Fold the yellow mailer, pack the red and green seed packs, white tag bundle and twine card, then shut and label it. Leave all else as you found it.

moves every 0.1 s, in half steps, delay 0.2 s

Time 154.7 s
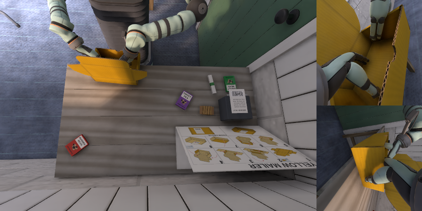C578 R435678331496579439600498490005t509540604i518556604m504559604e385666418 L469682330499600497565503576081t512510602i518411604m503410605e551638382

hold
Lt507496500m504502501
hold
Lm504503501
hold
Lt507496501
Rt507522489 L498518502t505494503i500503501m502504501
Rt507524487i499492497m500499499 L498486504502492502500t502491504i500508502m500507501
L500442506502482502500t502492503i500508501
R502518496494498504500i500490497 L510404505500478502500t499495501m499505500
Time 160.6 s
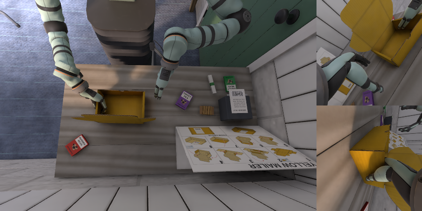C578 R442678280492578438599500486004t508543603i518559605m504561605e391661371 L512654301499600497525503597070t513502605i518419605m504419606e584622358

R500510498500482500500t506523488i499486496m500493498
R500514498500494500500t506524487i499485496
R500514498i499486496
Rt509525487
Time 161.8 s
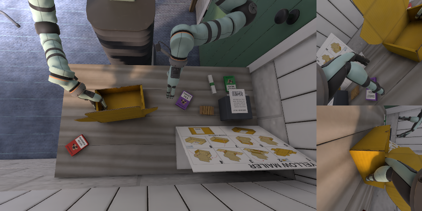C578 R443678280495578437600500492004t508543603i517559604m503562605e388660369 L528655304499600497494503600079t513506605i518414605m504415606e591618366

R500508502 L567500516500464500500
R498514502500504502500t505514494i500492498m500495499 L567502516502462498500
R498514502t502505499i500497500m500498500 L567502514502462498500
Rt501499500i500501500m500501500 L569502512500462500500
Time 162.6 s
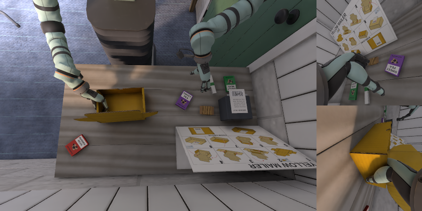C578 R443680280490579439599500484009t506540603i518560604m503564605e391661370 L558657310500600498443502582080t513507604i518414605m504414606e599606381

Rt505480500i500512500m500511500 L567502512500462500500
R500506498498500500500t507471499m500509500 L567502512500462498500
R502494494510498499500t505479500i500505500m500504500 L569502514502462498500
R504480492522494499500t502490500i500500501m500499500 L567500514502464500500
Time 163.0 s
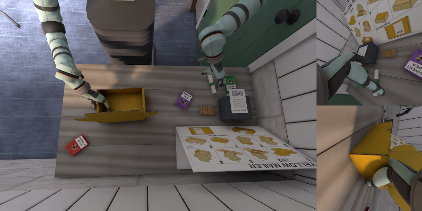C578 R444680280491579440599500485035t511524604i518570605m503573605e392661370 L573658313500600498422501562080t513507604i518414605m504414606e601600385

R506456500528488496500t500499501i500497501m500497501 L567500514500464500500
R503436512530484496500t500497501i500496501e490466442 L569500518500462498500
R500424526528482498500t500498501i500499500m501500500e485462447 L567500518502462498500
R490424535526482498500t500497500i500498500m500496500e473460454 L567502516502462500500
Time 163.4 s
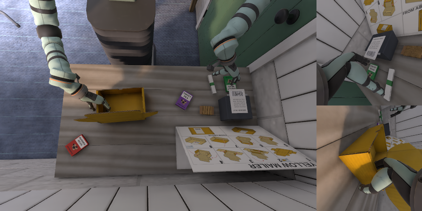C578 R446672280497590456600500493044t513514604i518569606m503572606e390655359 L589659315500600499407500537080t513507604i518414605m504414606e602594388

R457440523516492499500e458466474 L565508516500464500500
R424460505508504500500t500495500i500503500m500501500e450476497 L561518514500464498500
R410476498506518498500t500490500i500509500m500508500e449486515 L541536510500462498500
R408488498506530496500t500485500i500514500m500514500e453494525 L518550507500466500500
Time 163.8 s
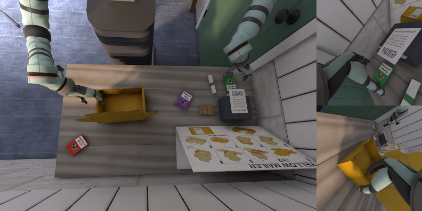C578 R437660285499595467600500498045t513511604i518568606m503569606e382648354 L604662319500600500400500509080t513507604i518414605m504414606e602593389

R410490496506536498500t500485500i500513500m500514500e457496525 L504534504502480500500
R413490487506536498500i500509500e467492518 L498510502
R436494464506536498500e490490495 L498498502500500498500
R462498438506538498500e514486469 L498496502
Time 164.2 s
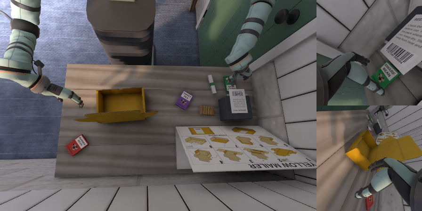C578 R417658283494596473596498473078t513494605i518584606m503584606e372647359 L607670319499600501400499492080t513507604i518414605m504414606e601601386

R497502422506538498500e537484452
R523502416506538500500e553482443
R535502418504538500500
R537502418504536498500
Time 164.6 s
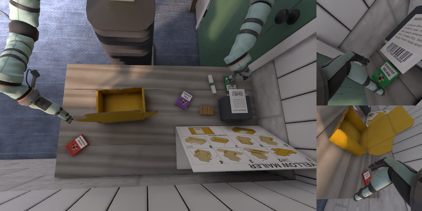C578 R414659267489598481584499446079t513493604i518585606m503585606e379643350 L607670319500600501400500492080t513507604i518414605m504414606e601602386

R537504418504536498500
R533512422502534500500
R522532437500524500500
R511550457498510500500
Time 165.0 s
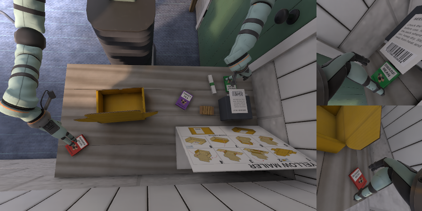C578 R422661249487599489566501425080t513493604i518585606m503585606e392636337 L607670319500600500400500492080t513507604i518414605m504414606e601601386

R505540478496504500500
R501518490
hold
hold
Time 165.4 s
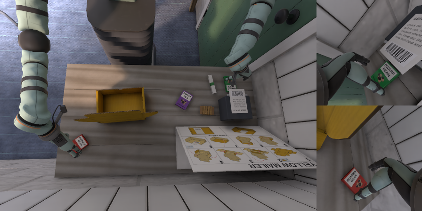C578 R423670242486599490562500422080t513493604i518585606m503585606e397633334 L607670319500600501400500492080t513507604i518414605m504414606e601601386

hold
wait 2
R498498504 L498494502
R498498506
hold
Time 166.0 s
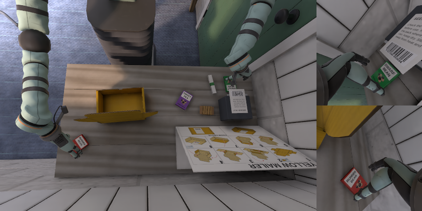C578 R424670242486598489562500422080t513493604i518585606m503585606e397633334 L607670319500600501400500492080t513507604i518414605m504414606e601601386

hold
R498496502
R496502502 L498500500
R492526502500502500500 L494526494
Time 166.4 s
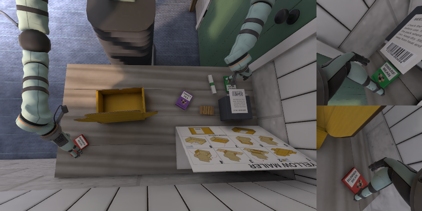C578 R424670242486598489562500422080t513493604i518585606m503585606e396633334 L607670319500600501400500492080t513507604i518414605m504414606e601601386

R488552503500504500500t500503501m500498500 L491552491500502500500t500498500i500501500m500502500
R488552501t500505500i500498499m500496499 L492550493498504500500t500496500i500503500m500504500
R492536500i500498500m500496500 L496536500i500503500
R494516502m500497500 L498516504i500504500m500503500
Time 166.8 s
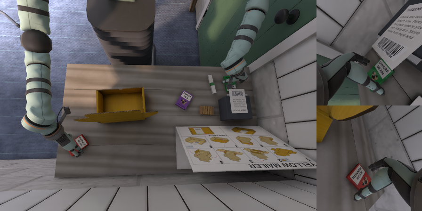C578 R422680242486598490561500421074t513496605i518583606m503583605e397635335 L605680317500600500400500494076t513505604i518417606m504417606e599609384

Ri500501499 L498502502
Ri500502499 L498496502t500498500
Rt500503501i500506499 Lt500499501i500501501m500501500
Rt500510501i500501500m500497500 Lt500503499i500501500m500502500
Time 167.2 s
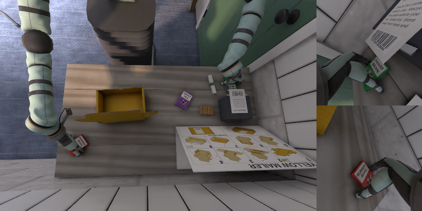C578 R421682242486598489561500421070t513498604i517580607m504581605e398635335 L605682317500600500400500494070t513502606i517420606m504419606e599611384

Rt500518501i500496501m500494500 Lt500498500i500503500m500505500
Rt501521500i500491502m500493500 Lt500498499i500502499
Rt501518498i500490501m500493499 Li500502499m500505499
Rt501514497i500491500m500493499 Lt500498500i500503500m500505500
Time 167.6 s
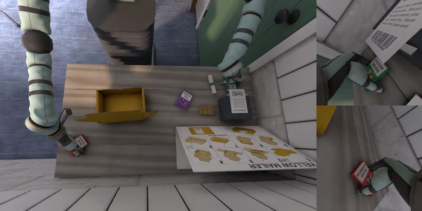C578 R421682242486598489561500421054t513511606i517578607m504577605e398635335 L605682317500600500400500494066t513501605i517422606m504423606e599611384

Ri500490499m500492499 Lt500496500i500505500m500505500
Rt500515497i500487499m500488499 Li500505500m500505500
Rt500516497i500487499m500487499 Li500504500m500505500
Rt500517497i500487499 Lt500497500i500505500m500505500
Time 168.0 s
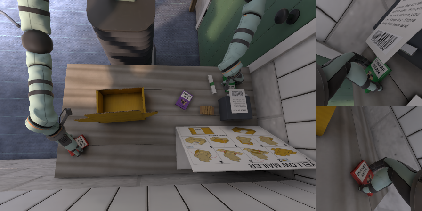C578 R421682242486598489561500421051t513512605i517576606m503575605e398635335 L606682317500600500400500494056t513497605i517427605m504429605e599611384

Lt500497500i500505500m500505500
Lt500501500i500505500m500499500
Lt500498500i500501500m500501500
Rt500519496i500490500m500490499 Lt500488500i500505500m500503499
Lt501479499i500510499m500507499
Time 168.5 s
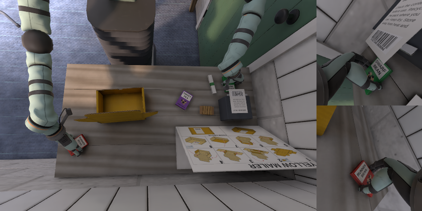C578 R421682242486598489561500421050t513511605i517574606m503574605e398635335 L606682317500600500400500494054t513498605i517431605m504431605e599611384

Lt501478498i500513498m500507498
R498496504 L498494502t501479498i500514498m500509498
R500484504 L498480502t501479498
R502466506 L498464502
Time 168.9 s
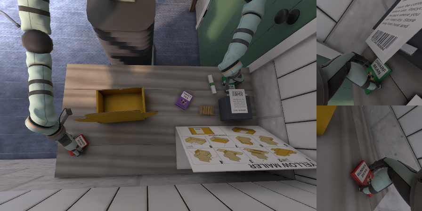C578 R421681242486598489561500421050t513511604i517574606m503574605e397635335 L605681318500600500400500494050t513495605i518432605m504432605e599611384

R504450508 L498450502
R507444510 L498442502
R504458508 L500458502
R502478504 L498478500
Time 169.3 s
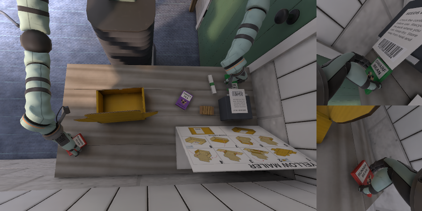C578 R422672243486598489561500421050t513511604i517574606m503574605e396635336 L605672317500600500400500494050t513495605i518432605m504432605e601604385

L498490500
hold
hold
hold
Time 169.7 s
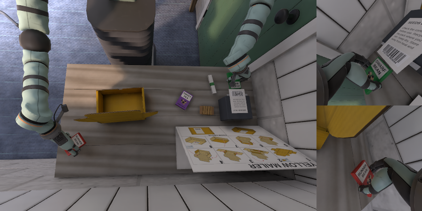C578 R423670243486598489561500421050t513511604i517574606m503574605e396634335 L605670317500600500400500494050t513495605i518432605m504432605e601602385

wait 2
Le494540506
Le487582517
Le479598519
Le469604514
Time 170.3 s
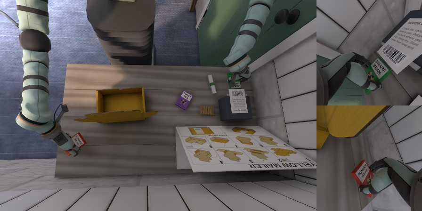C578 R423670243486598489561500421050t513511604i517574606m503574605e396634335 L605669317500600500400500494050t513495605i518432605m504432605e600610388

Le456608507
Le444606499
Le433602490
Le425594483
